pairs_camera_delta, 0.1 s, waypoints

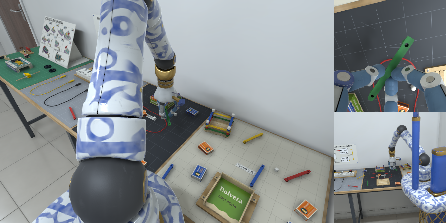R -5 15 838, 1 79 62, -98 12 -14, 8, tips 0 -17 146, 8 6 145, -7 6 145. Base. Camera 614, 0 -79 -61

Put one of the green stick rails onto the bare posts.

position x=-71 y=-3 z=-10 rotation rx=+0.7 ry=-16.5 rz=-14.2 grip=-8 thumb thumb_x=+0 thumb_y=+5 thumb_z=-2 index index_x=-3 index_y=-3 index_z=-2 middle middle_x=+1 middle_y=-4 middle_z=-2
